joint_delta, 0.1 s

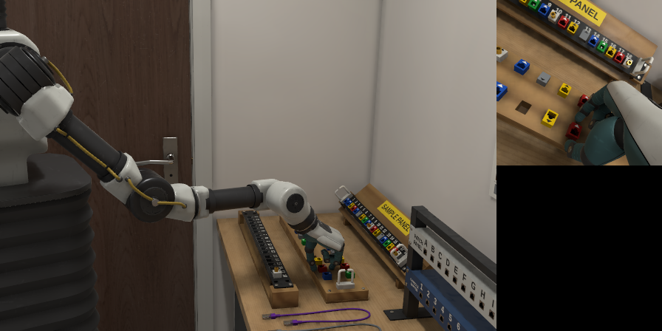R joints 37 1 50 -4 -49 24, 652 -241 41, 6 16 -99, 95 -33 0, 16, tips 14 25 124, 15 69 126, 7 43 74, -10 40 66, -21 39 60. Torso joints 444. Base. Camera -138 -1315 677, 46 84 -28, 88 -47 1

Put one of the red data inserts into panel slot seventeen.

R499500501500500500493t501505500i500494500m500500499r500500500l499500499
